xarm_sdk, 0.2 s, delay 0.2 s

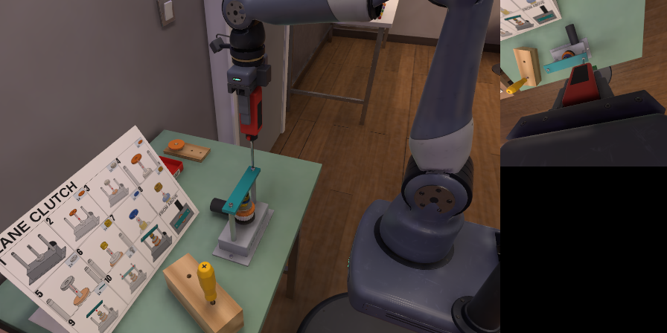R 458 -29 1132, -1 0 -100, 2 -100 0, 42. Base. Camera 181 584 1533, 32 -70 -64, -92 -40 -3
arm.set_servo_cartesian([458.1, -28.9, 1132.3, -180.0, 0.7, 1.2])
arm.set_gripper_position(323)
base.move(0.0, 0.0, 0.0)

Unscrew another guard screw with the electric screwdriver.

arm.set_servo_cartesian([463.4, 8.8, 1182.2, -180.0, 0.7, -3.4])
arm.set_gripper_position(246)
base.move(0.1, 0.2, 0.0)
